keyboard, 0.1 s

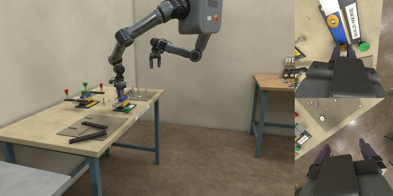R 62 273 1925, 0 100 0, 66 0 75, 94. L -213 448 1596, 0 100 0, 67 0 -74, 24. Base. Camera 544, -1 28 96, 100 3 0

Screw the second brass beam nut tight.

L> e9 x14
